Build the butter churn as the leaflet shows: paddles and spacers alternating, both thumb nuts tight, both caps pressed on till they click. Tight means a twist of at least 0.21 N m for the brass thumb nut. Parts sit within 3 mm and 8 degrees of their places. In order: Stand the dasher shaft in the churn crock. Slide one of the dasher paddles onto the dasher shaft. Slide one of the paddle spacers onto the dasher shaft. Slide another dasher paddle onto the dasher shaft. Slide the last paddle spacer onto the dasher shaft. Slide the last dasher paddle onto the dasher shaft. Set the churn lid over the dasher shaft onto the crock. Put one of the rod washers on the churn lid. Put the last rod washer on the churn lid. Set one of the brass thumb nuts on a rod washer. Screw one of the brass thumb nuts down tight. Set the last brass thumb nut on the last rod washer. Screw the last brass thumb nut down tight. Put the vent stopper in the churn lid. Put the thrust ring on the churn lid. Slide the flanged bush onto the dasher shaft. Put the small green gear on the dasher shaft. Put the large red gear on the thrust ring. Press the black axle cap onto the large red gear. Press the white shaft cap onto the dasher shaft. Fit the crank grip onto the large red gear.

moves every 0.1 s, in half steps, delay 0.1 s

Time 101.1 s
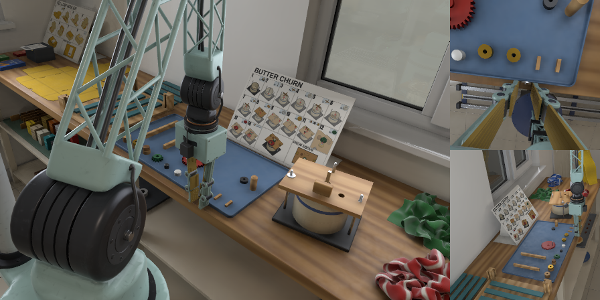C532 R492671457500600500575500434030e488469446

hold
hold
R500500500500500500490
R500500500500500500490
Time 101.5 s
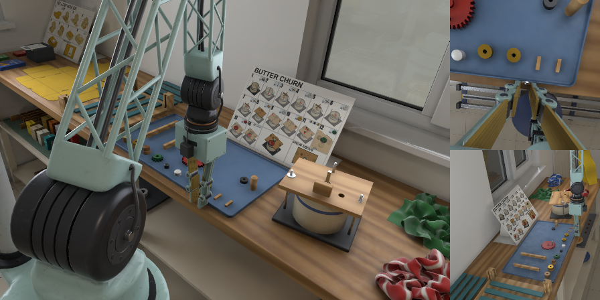C532 R491671457500600500575500434021e488469446

R500500500500500500490
hold
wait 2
R502480500
R508456497500502500500
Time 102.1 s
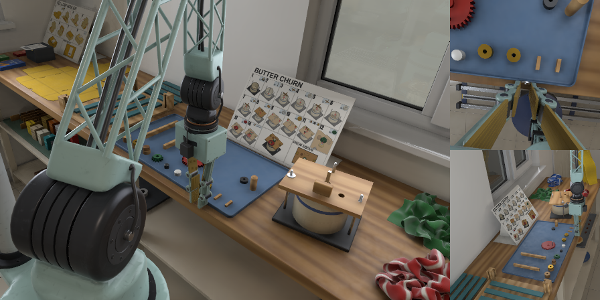C532 R492670457500600500575500434021e487468444

R527432491500506500500
R549424489500512500500
R567424485498516500500
R577430484498516498500
